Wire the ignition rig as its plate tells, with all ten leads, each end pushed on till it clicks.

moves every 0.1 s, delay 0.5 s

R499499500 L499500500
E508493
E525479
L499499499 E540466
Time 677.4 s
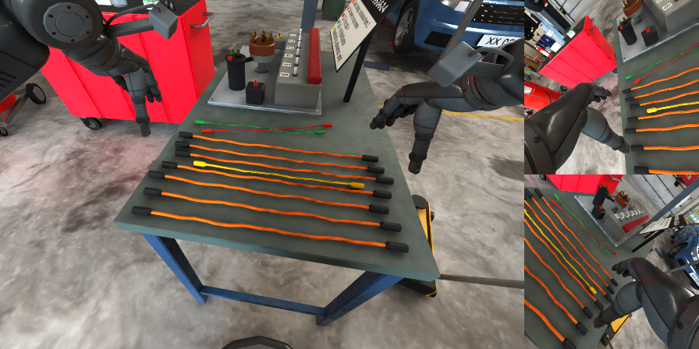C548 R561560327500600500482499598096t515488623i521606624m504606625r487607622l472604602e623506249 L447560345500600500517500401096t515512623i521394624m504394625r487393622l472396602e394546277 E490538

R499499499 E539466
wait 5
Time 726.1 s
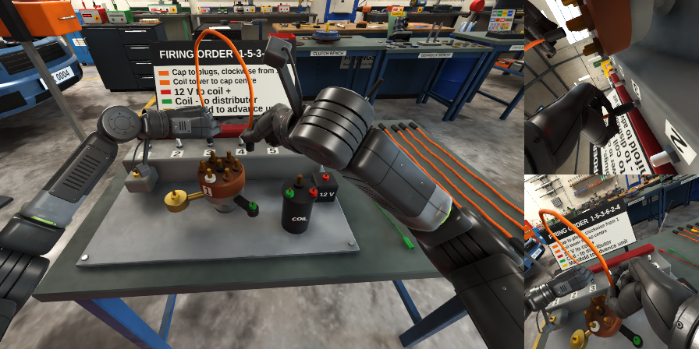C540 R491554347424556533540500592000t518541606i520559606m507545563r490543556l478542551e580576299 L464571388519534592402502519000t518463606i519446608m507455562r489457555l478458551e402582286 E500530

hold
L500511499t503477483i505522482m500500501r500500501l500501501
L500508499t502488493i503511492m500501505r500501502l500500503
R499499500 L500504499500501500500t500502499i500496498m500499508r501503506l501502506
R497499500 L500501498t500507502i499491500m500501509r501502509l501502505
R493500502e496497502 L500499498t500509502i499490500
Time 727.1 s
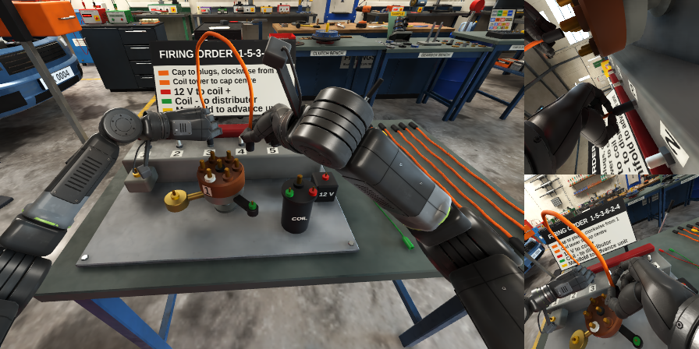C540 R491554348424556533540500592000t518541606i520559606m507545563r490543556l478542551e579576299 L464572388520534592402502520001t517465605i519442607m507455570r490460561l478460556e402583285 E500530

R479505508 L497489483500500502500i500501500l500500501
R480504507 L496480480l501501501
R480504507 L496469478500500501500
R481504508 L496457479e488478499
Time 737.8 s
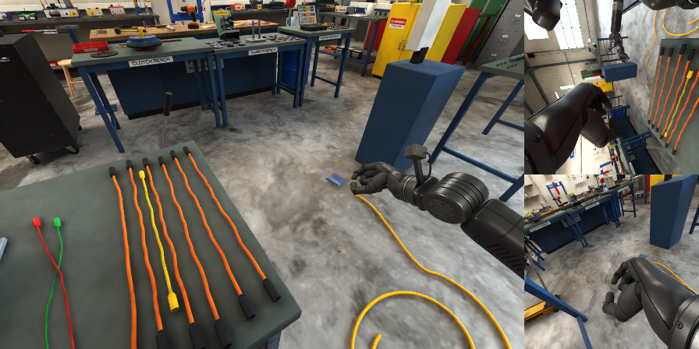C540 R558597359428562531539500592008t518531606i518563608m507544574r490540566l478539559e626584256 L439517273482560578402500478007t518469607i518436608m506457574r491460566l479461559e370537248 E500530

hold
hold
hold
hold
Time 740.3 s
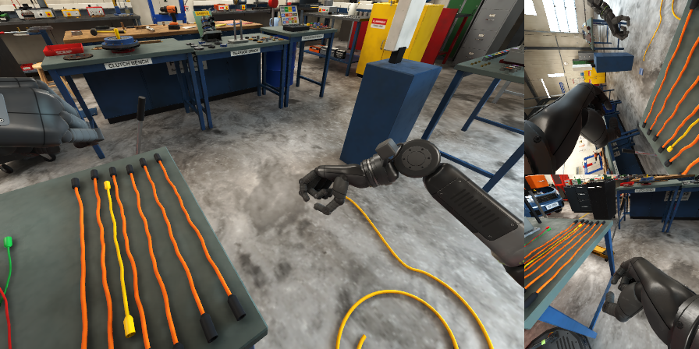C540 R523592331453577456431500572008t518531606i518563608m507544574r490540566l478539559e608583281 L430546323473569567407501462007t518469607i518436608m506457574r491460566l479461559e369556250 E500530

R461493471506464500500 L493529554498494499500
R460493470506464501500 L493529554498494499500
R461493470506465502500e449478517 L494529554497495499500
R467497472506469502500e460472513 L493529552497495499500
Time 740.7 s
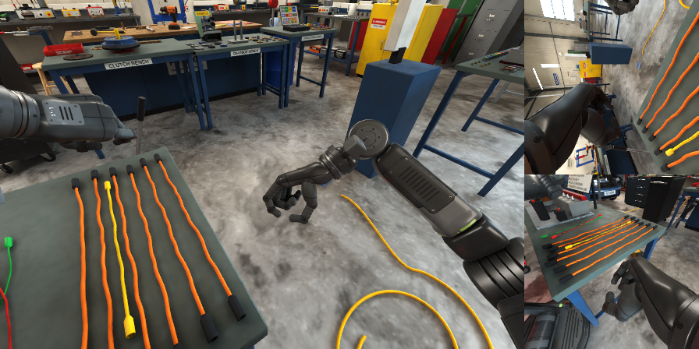C540 R508590319483582445404499528008t518531606i518563608m507544574r490540566l478539559e590581293 L426559345470573562411501455007t518469607i518436608m506457574r491460566l479461559e374562260 E500530

R474502475505474502500e467479508 L494528550498495499500
R485512477503481502500e477498502 L494529544498496500500
R494520481501488502500e491511498 L493530536498497501500
R503526484500495502500 L493530526499498502500
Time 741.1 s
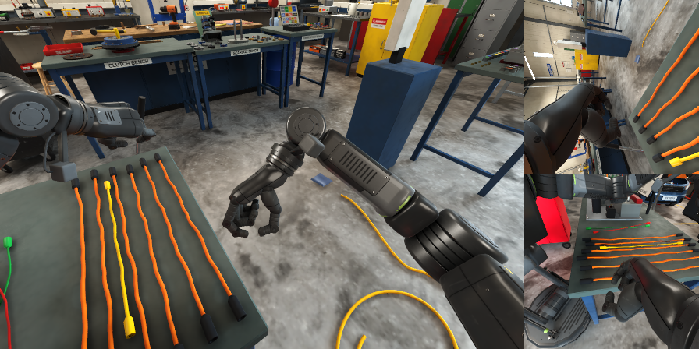C540 R492588307511587451403499477008t518531606i518563608m507544574r490540566l478539559e569575302 L422572367467576556414501448007t518469607i518436608m506457574r491460566l479461559e383568272 E500530

R507527487499499502500 L494530518499499503500
R507522490 L494526512499500503500
R505515493499500501500 L496520508499500502500
R502507496 L497513505500500502500
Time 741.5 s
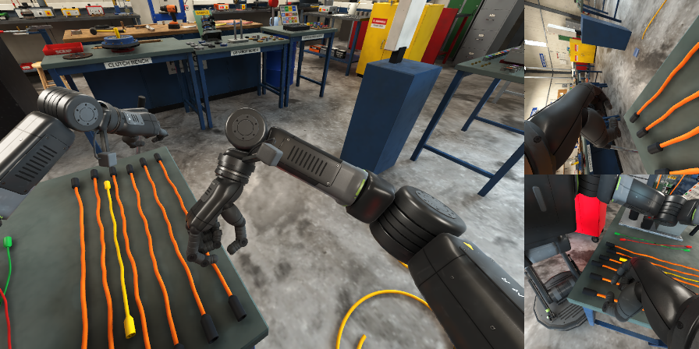C540 R484591297524590463416500445008t518531606i518563608m507544574r490540566l478539559e560571303 L419586386464579550418499443007t518469607i518436608m506457574r491460566l479461559e394570282 E500530

R501502498 L499507502500500501500
hold
hold
L501498499
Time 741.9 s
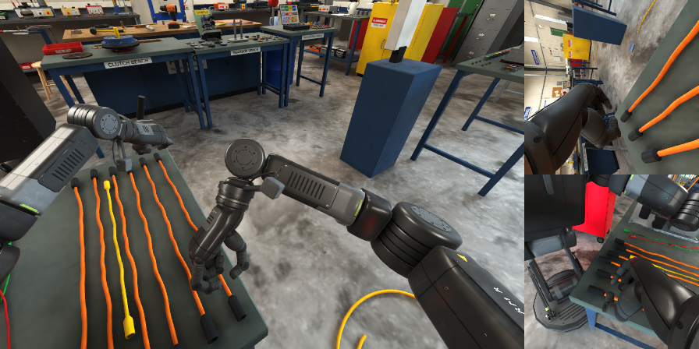C540 R485601293523590462418497443008t518531606i518563608m507544574r490540566l478539559e563578301 L415598394461579548418494442007t518469607i518436608m506457574r491460566l479461559e398573285 E500530

hold
hold
hold
hold
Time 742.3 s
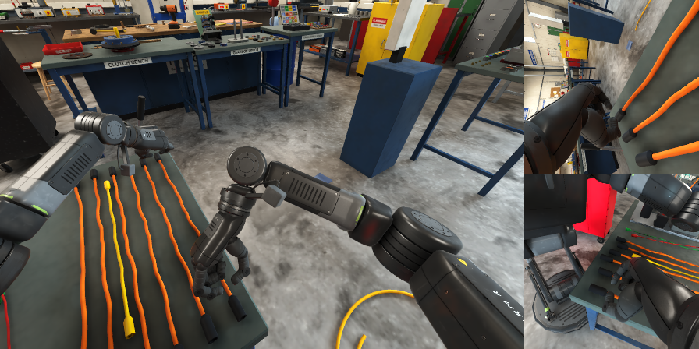C540 R485602292523590462418497443008t518531606i518563608m507544574r490540566l478539559e563579301 L415601395460579547419493442007t518469607i518436608m506457574r491460566l479461559e399573286 E500530

R502499499 L502497499
R503499499
hold
L501498498
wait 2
R500504499500501500500 L502504499
R501510499 L502510499
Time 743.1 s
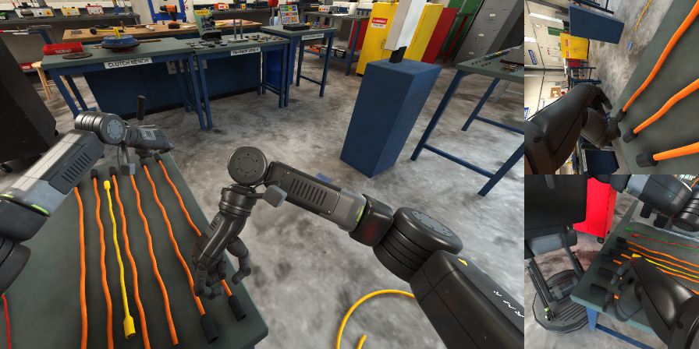C540 R486602292523590462418497443008t518531606i518563608m507544574r490540566l478539559e564579301 L415601395460579547419493442007t518469607i518436608m506457574r491460566l479461559e399573286 E500530

R501515499501501501500 L502515500500500501500
R501516499t500501500i500497500 L501515500t500498500i500503500e502503500
R501514499t500503500i500495500 L502514499t500496500i501505500
R501511499500500500500t500503500i500495500 L500510498i501505500
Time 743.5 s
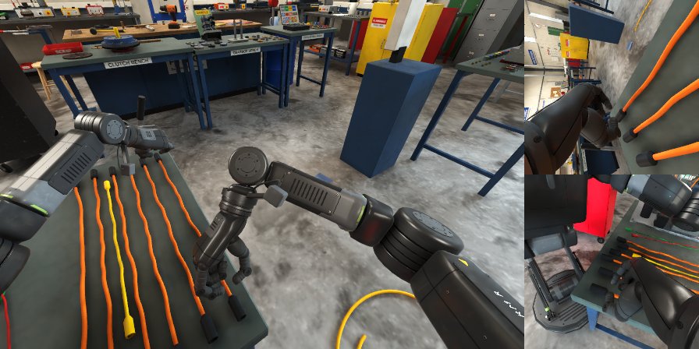C540 R486602292523590462418497443008t518531606i518563608m507544574r490540566l478539559e564579301 L415601395460579547419493442007t518469607i518436608m506457574r491460566l479461559e399573285 E500530

R501506499t500504500i501494500 L501506498t500497500i501505500
Ri501495500 L501502499i500505500
Ri501495500 Lt500498500i500505500
Rt500502500i501495499 Lt500498500i500505500
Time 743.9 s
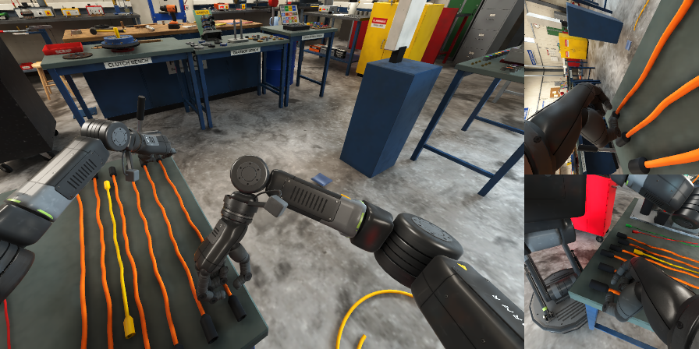C540 R486609292521590462417496444006t518532606i518562608m507544574r490540566l478539559e565583299 L415607395459578547419493442006t518468607i518438608m506457574r491460566l479461559e399575285 E500530

Rt500503500i501494499 Lt500497499i500500499
Rt500499500i500498499 L499502499t500501499i500501499
Rt501510494i502489493m500500499r500500498l500500499 Lt501490494i502511494m500500498r499500498l500500499
Rt502521486i504480484m500500497r500500497l501500497 Lt502481487i504520487m500500497r500500497l500500498
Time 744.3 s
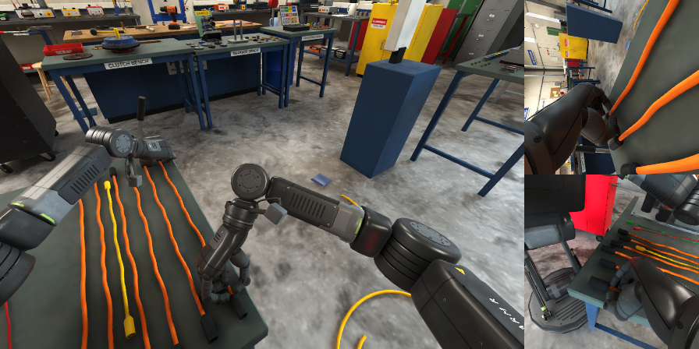C540 R486611292522590462417496444000t518535606i519555608m507544574r490540566l478539559e564584299 L415610395460578548419493442000t518465607i519443608m506457574r491460566l479461559e399576285 E500530

Rt503524484i506478482 Lt504474481i506525481m500500497l500500497
Rt502520488i504482486m500500497r500500497l501501497 Li506524481m500500497r500500497
Rt501515492i503485490m500500497r500500497l501501498 Lm500500497r500500497l501499497
Rt501513494i503487492m500500497l500500498 Lm500500497
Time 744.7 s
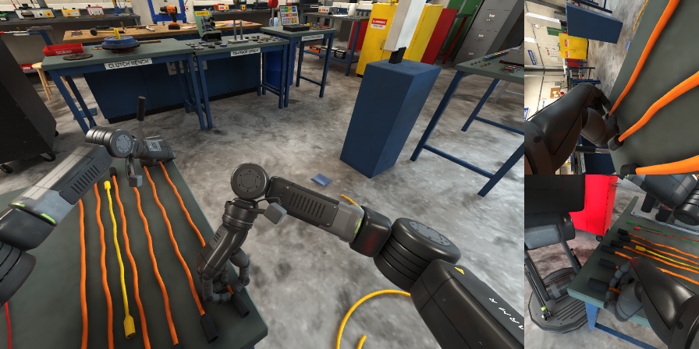C540 R486611292522590462417496444000t518535607i519554609m507544574r490540566l478539559e564584299 L415610396460578548419493442000t518464606i519444608m506457574r491460566l479461559e399576285 E500530

R500498499t501513493m500500497r500500497l500500498 L500500498499500500500i506524482m500500497r500500497l501499498
R501496499502500501500m500500497l500500498 L500498498498500499500m500500497l500500498
R501492499505500503500m500500497r500501497l500501498 L500493498495500497500m500500497r500500497l500500498
R502487498509500505500m500500497r500501497l500501498 L501487497492499495500m500500497l500500498
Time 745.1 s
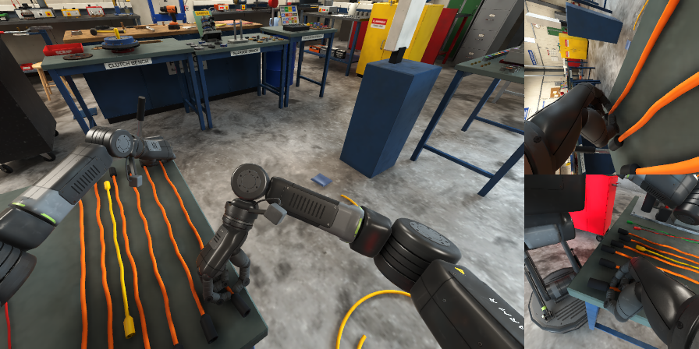C540 R486611292522590462417496444000t518536606i519553608m507544570r490540562l479540556e564584299 L415610396460578548419493442000t518463605i519445607m506457570r490460562l479461556e399576285 E500530

R502482497513500508500m500500497 L505480494488499490500t503479486i505522485m500500497r499499498l500499498
R503479496518501511500m500501498r500501498l500501499e522489501 L509476488484499485500t502482489i504518488m500500497r499499497l500499498
R504477495523501514500m500501498l500501499 L512473483480499481500t501486492i503515491m500499497
R505475493525501515500r499501499 L515471478477498479500t501488494i503513493r500499498l500499499
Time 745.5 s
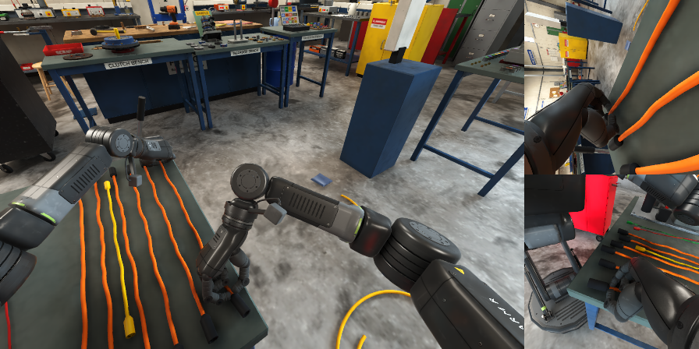C540 R486610292521591464417497444000t518536606i519553608m507544567r490540559l479540553e566583299 L415610395461580546418493442000t518463605i519445607m506456566r491460559l479460553e400575286 E500530

R505471492526500516500r499502499 L518467474477496479500t501485491i503516490m500498500r500498500
R506467491526499516500 L520465471478494481500i503515490r500498500l500499500
R507461490525499516500 L521462468480492483500t501487493i503513492
R507456489524498517500 L522459466482490485500
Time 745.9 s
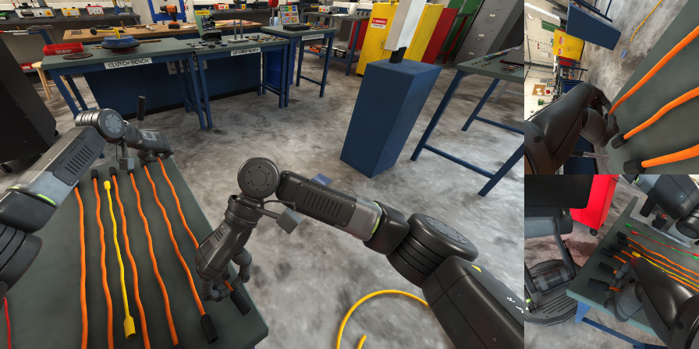C540 R486603292508598484417498444000t518536606i519553608m507545563r490541557l478541551e574579299 L418603391475592529418496442000t518463606i519445607m506456563r490459556l479459551e405568291 E500530

R508455492523497516500 L522458465483489486500t501486492i503515491m500501500
R510457497522497515500 L522459465484489485500t502483490i504517489e485499491
R512463508518497514500 L523459468485487485500t502481488i504519487
R514470520514496512500t501515492i503486490 L524461473487485485500t503478486i505521485
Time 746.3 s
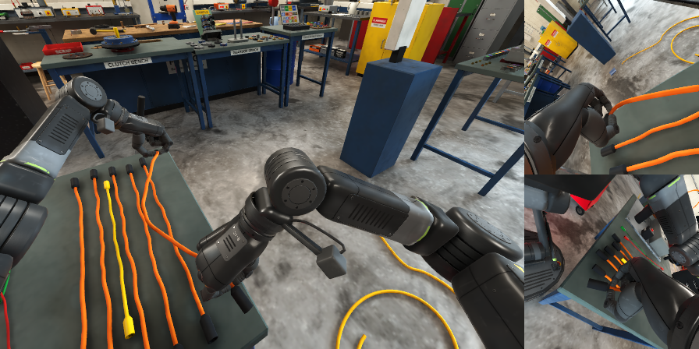C540 R487591290485597520418500443000t518536606i519553608m507545562r490543556l478542551e584574298 L426590380502600498422501438000t518463606i519445608m506454562r490457556l478458550e408560294 E500530

R517477532510495509500 L525464482490480486500t503479486
R519481542507495506500t501513493i503487491 L526468493493474488500t502483490i504517489m500499500
R520483547505495505500 L527470500495470490500t501487493i503513492r500499499
R520484547505495505500 L527471504496468491500
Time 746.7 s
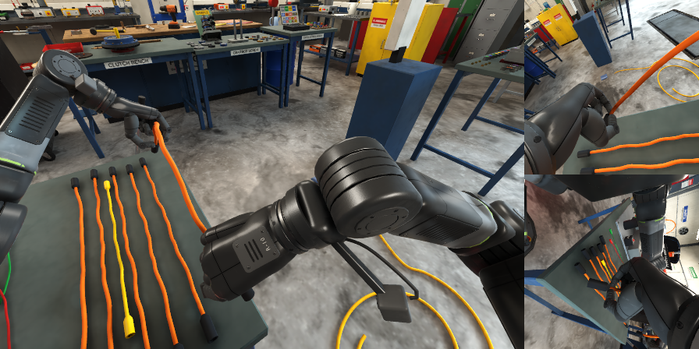C540 R490573290463580548420500440000t518536606i519553608m507545562r490543556l478542551e592570296 L435573366525594478432501426000t518463606i519445608m506455562r490457556l478458550e401560290 E500530

R520484548506495506500 L527471506498466492500
R520484547506494506500 L528472507499465492500t501486492i503514491
R520484547506494505500 L528473507500465491500r500500501
R520483548506495505500 L529473507501465491500
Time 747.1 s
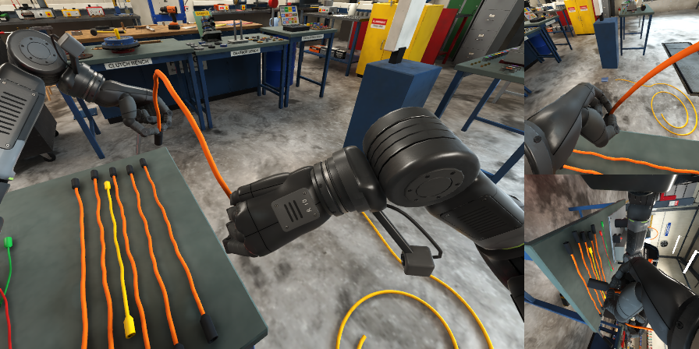C540 R495563304451568555425499434000t518536606i519553608m507545562r490543556l478542551e599572291 L447559360549585479458501409000t518463606i519446608m506455562r490457556l478458550e396563286 E500530

R519483548506495505500t501515492i503486490 L529473507502465492500t502483490i504517489m500501501e518481514
R519483548506495505500 L529472507503465493500t502480488i504519487
R519484546505495505500e486486511 L528472507503465493500t503478486i505521485
R518485544505495505500e484483512 L529473507504465493500t503476483i505523482
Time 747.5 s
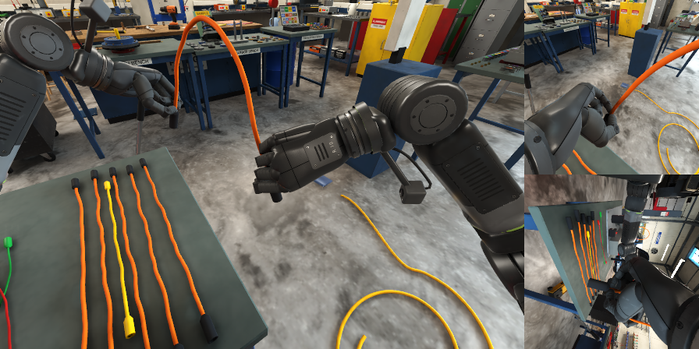C540 R503557325441560555430497428000t518536606i519553608m507545562r490543556l478542551e599574291 L458548364563578504505501400000t518464606i519446608m506454562r490456555l478458550e396561287 E500530

R516487538505496504500t501514492e484483511 L526475506505469494500t504474481i506524480
R512490529504498503500t501516491i503484489e485485509 L522479505505474495500
R507493517503499502500t502519489i504482487e490489506 L514485503503481497500t503476483i505523482
R502496508t501515492i503485490 L508491501502489498500t503479487i505520486m500499499r499500499
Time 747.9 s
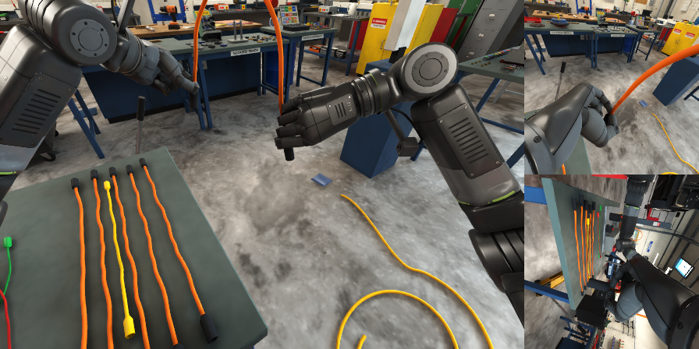C540 R510550345433551554436498423000t518536606i519553608m507545562r490543556l478542551e593570295 L469537369561570537551501414000t518463606i519446608m506455563r490457556l478458550e406552293 E500530

R500498502t501513493i503487491 L502497500t502483490i504517489m500499498r499499498l500499499
L500498499500499500500t501488493i503513492
Lt501487493r500500499
Li503513492m500500501r500501500l500501501
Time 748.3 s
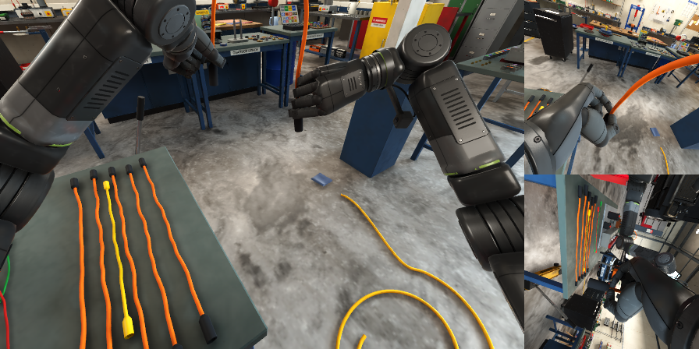C540 R515545359428544553440499420000t518536606i519553608m507545562r490543556l478542551e588565298 L479527373545563563581500442000t518463606i519446607m506455563r490457556l478458550e422543299 E500530

L499499499
Lr500500501l501501501
hold
R499499498 L498500499
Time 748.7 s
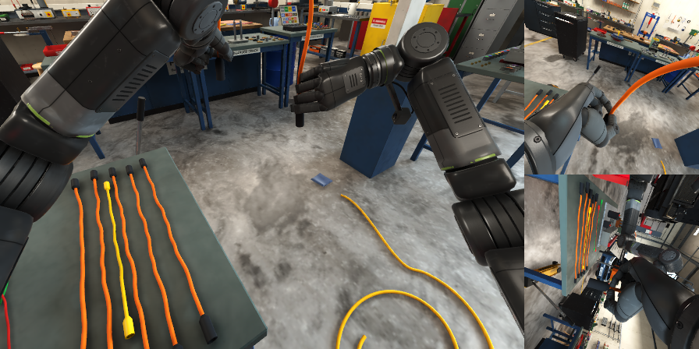C540 R516545361427543553441499420000t518536606i519553608m507545562r490543556l478542551e587564298 L480526373541562567585500447000t518464606i519446608m506454561r489456555l478457550e424542300 E500530

R498499498 L497500499
hold
hold
hold
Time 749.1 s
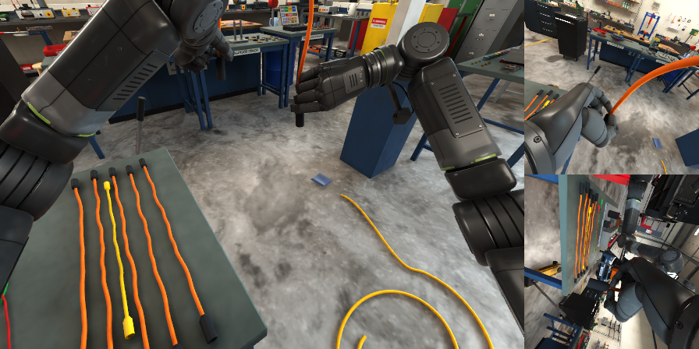C540 R516545361428543554440499420000t518536606i519553608m507545562r490543556l478542551e587564298 L480526373541562567585500447000t518464606i519446608m506454562r490457556l478458550e424542300 E500530

hold
L500499499 B500501503
B499502510
B498504519
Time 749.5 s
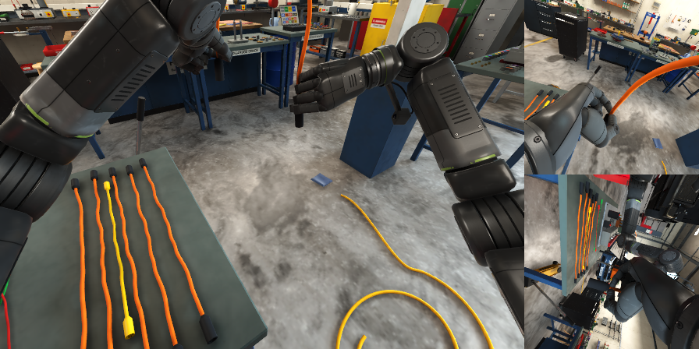C540 R516545361428543554440499420000t518536606i519553608m507545562r490543556l478542551e587564298 L479526373541562567585500447000t518464606i519446608m506454562r490457556l478458551e423542299 E500530

B498506528
B498509537
B497511545
B496512552
B495513559
B494514567
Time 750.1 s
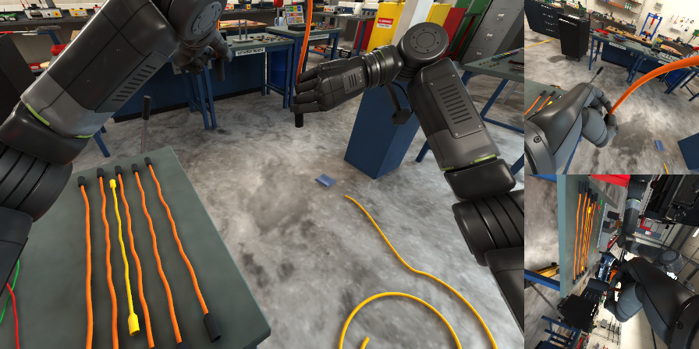C540 R515545361427543553440499420000t518536606i519553608m507545562r490543556l478542551e585564299 L479526373541562567585500447000t518464606i519446608m506454562r490457556l478458551e421542298 E500530

B494516572
B494517576
B493518579
B493518582
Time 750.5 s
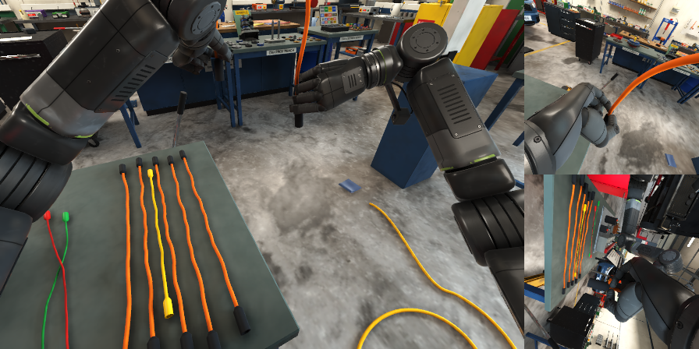C540 R515545361428543553440499420000t518536606i519553608m507545562r490543556l478542551e584564300 L479526373541562567585500447000t518464606i519446608m506454562r490457556l478458551e420542297 E500530

B493518586
B493518587
B492519586
B492519584
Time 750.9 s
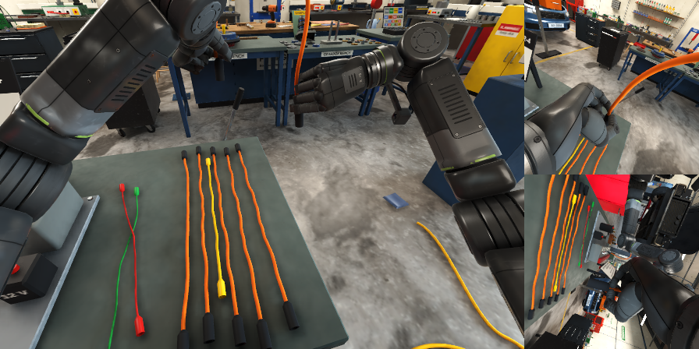C540 R516545361427543553440499420000t518536606i519553608m507545562r490543556l478542551e584564300 L479526373541562567585500447000t518464606i519446608m506454562r490457556l478458551e420542297 E500530

B493518582
B493518580
B494517577
B494516572
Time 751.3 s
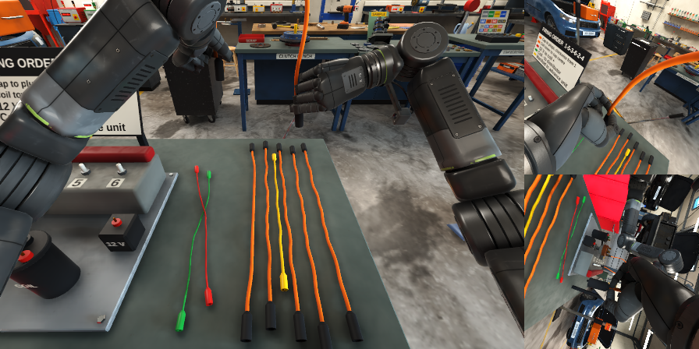C540 R516545361428544553440499420000t518536606i519553608m507545562r490543556l478542551e583564300 L479526373541562567585500447000t518464606i519446608m506454562r490457556l478458551e419542296 E500530

B495514566
B495513561
B496512555
B496511546
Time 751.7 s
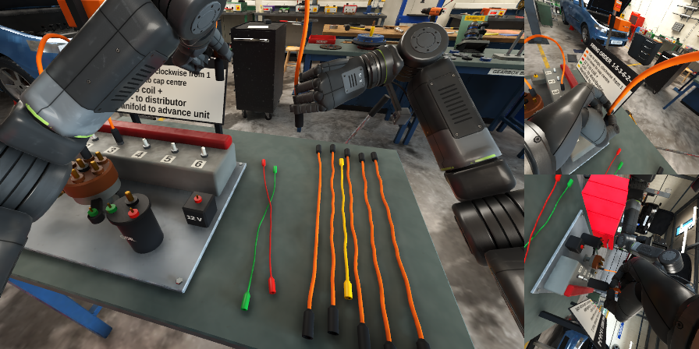C540 R516545361428544553440499420000t518536606i519553608m507545562r490543556l478542551e584564300 L479526373541562567585500447000t518464606i519446608m506454562r490457556l478458551e420542297 E500530

B497509538
B498506529
B499504521
B499503512
